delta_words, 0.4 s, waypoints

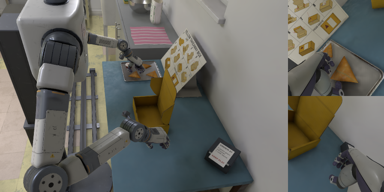R 117 827 614, 12 99 7, 87 -14 47, 28, tips 15 25 124, 21 68 125, 4 69 125, -13 69 121, -27 71 109. L 19 952 1293, 0 100 0, -99 0 11, 30, tips 16 -16 107, 16 -78 107, 6 -44 74, -10 -40 66, -22 -39 60. Base. Camera 1761, 5 67 74, 100 -8 0

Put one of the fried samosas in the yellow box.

R right 0 close 1t500500500m500500500l500500500 L down 10 tipaway 0 close 1t500500500i500500500m500500500r500500500l500500500 B500500500
